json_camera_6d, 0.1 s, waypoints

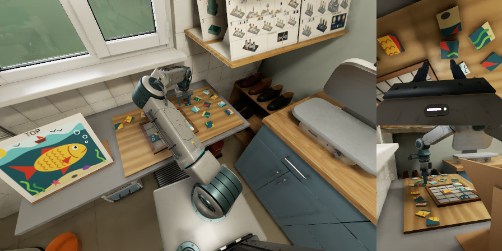R -26 -155 930, 0 61 79, 96 -21 16, 55. Camera 1537, 0 -61 -79
{"arm": {"position": [-0.026, -0.155, 0.930], "rotation": [-0.264, -0.761, 0.592, 0.964, -0.211, 0.159], "gripper": 0.055}}

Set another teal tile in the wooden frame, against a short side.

{"arm": {"position": [-0.004, -0.172, 0.959], "rotation": [-0.216, -0.776, 0.593, 0.976, -0.174, 0.128], "gripper": 0.055}}
